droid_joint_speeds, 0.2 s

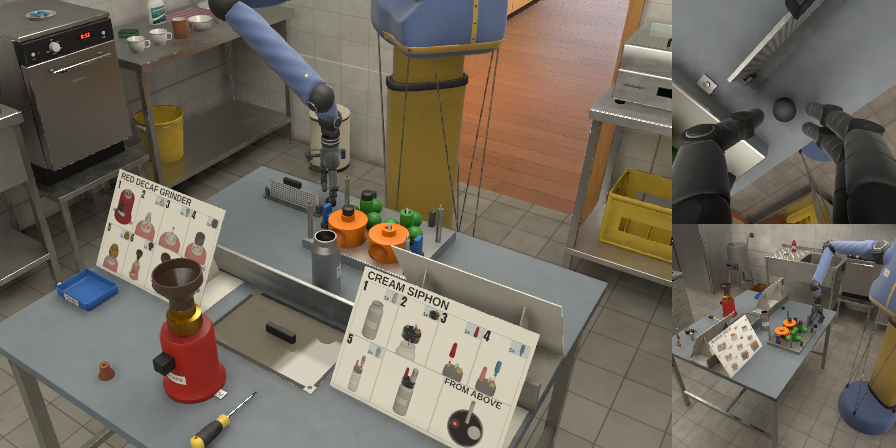R joints 56 79 -100 120 -54 -26 -56, 406 -505 54, -1 -1 -100, -100 2 1, 51, tips 0 -38 176, 15 35 178, -15 36 178. Torso joints 932. Base. Camera 2363 -853 1192, -83 15 -54, 19 98 -1

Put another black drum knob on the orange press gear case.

[-0.11, -0.09, -0.03, -0.13, 0.15, -0.03, -0.08, 0.71, 0.000, 0.015, 0.000, 0.000, -0.018, 0.000, 0.000, -0.014, 0.000, 0.001, 0.000, 0.000, 0.00]
